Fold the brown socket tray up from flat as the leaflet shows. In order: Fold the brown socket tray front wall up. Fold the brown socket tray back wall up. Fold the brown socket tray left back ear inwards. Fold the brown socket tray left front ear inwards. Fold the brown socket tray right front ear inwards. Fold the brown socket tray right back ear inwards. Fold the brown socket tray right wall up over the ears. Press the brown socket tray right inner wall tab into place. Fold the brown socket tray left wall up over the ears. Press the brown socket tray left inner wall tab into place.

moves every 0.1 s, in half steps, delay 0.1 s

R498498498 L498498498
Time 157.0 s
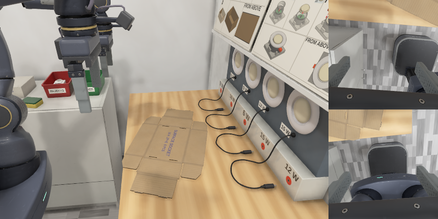C530 R460555354500600500509500400110e413506292 L445573447500600500509500400110e372506419

B500503499
B502513496
B504525492
B506538487
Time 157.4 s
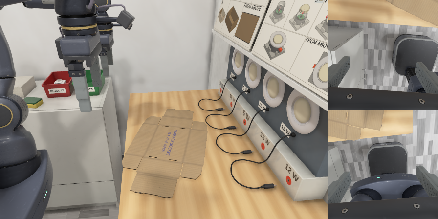C530 R461555359500600500508500400110e413506297 L448572452500600500507500400110e374506424

B507547484
B509555482
B510561480
B511565478
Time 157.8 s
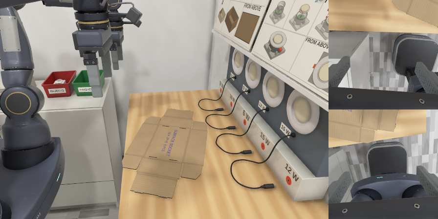C530 R464555378500600500502500400110e412506317 L456572472500600500502500400110e380506446

R498500502 B510565479
B510562480
B509558481
B508549484
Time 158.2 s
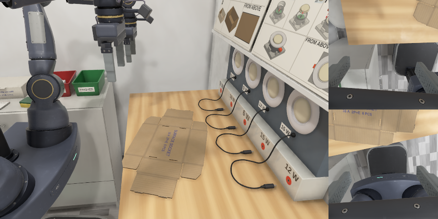C530 R467555397500600500497500400110e413506340 L464573491500600499497499400110e389506472

B506541487
B504528490
B502516494
hold
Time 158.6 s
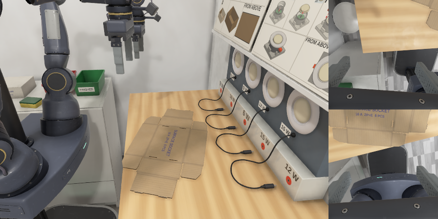C530 R470555406500600500494500400110e413506352 L469573501500600500494500400110e393506484

hold
hold
hold
hold
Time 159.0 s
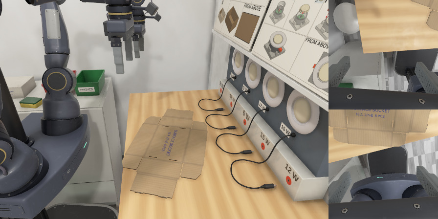C530 R470555406500600500494500400110e414506352 L469573500500600500494500400110e393506484

hold
hold
R492518503500502500490 L512508475502502502465
R487540508502502500500 L527520451501504506500
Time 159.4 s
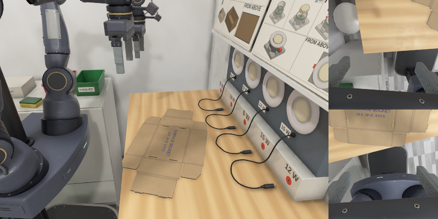C530 R469558407500600500493500400110e413506352 L471574498499600500493500400110e394506484

R482560512502504500500 L543532427501504508500
R480568513502504498500 L548538418501504506500
R477574517502504498500 L551542410501504506500
R477576517 L552544408501504506500
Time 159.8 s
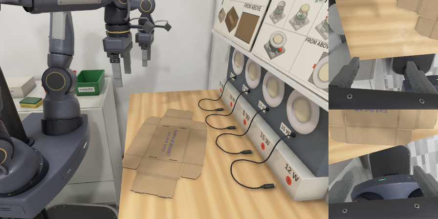C530 R465573411500600501490501400100e413505352 L482582480493600501490500401075e407508485

R478578515502502500500 L552544408501504506500
R478580515502504500500 L552546408501506506500
R480578515 L553548409499506506500
R480576515502504498500 L551548412499504506500
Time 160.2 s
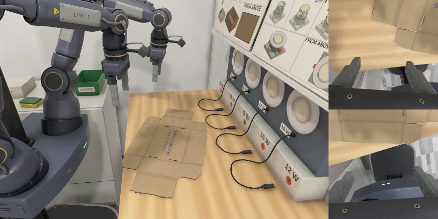C530 R462587414500600502489502401100e414506354 L492591464488599502486501401075e425512482

R480578515 L551552412501504506500
R482576514502504500500 L548552416501504504500
R482578512504504501500 L548556416501504504500
R482578512 L548560418501504506500
